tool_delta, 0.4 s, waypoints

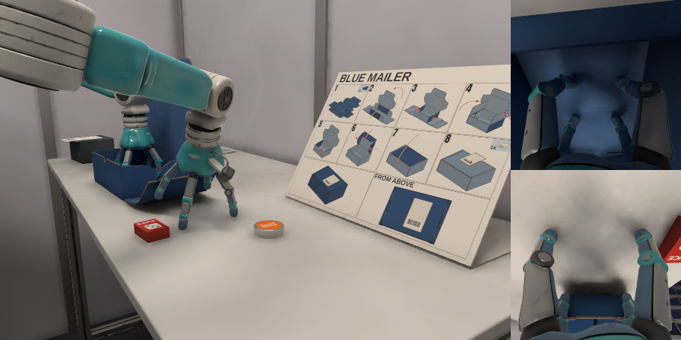R -115 217 727, -17 95 25, -97 -21 14, 126, tips 0 -73 123, 74 0 123, 0 73 123, -73 0 123. L -302 229 1011, 0 100 0, 25 0 97, 75, tips 0 44 123, 42 0 123, 0 -45 123, -43 0 123. Base. Camera 244, 0 21 98, 100 2 0

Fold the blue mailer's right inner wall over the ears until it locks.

R473526494488488500458t500523504i467500505m500467506r534500505 L502499510499501500503t500500500i506500500m500498501r502500500 B500500500
